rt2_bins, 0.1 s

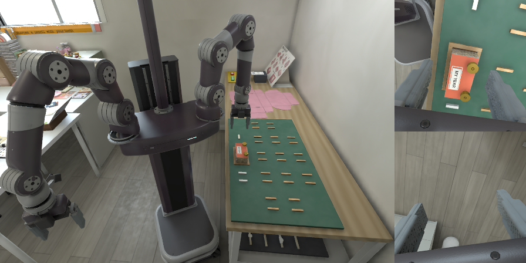R 340 -411 1034, 0 0 -100, 0 100 0, 94. L -7 385 971, 0 0 -100, 42 91 0, 72. Base. Camera 792 -99 1621, -77 23 -59, 33 94 -5

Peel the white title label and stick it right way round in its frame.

0 128 128 128 128 128 128 0 128 128 128 128 128 128 59 128 128 128
